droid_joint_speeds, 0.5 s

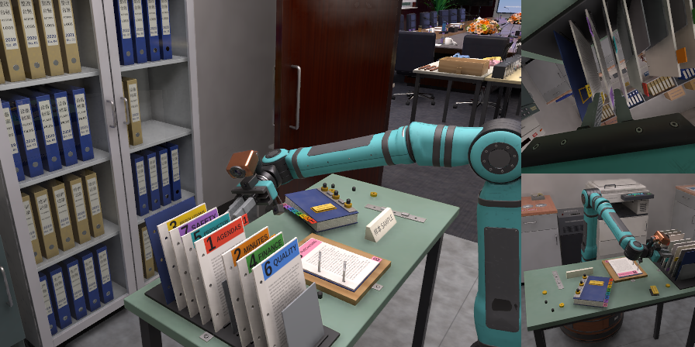R joints -22 5 105 77 81 -91, 575 443 175, -30 92 -26, -93 -22 28, 22. Base. Camera -248 1011 695, 72 -58 -38, -62 -78 0

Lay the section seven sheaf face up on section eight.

[-0.01, 0.00, 0.00, 0.01, -0.01, -0.02, 0.80, 0.000, 0.000, 0.000]
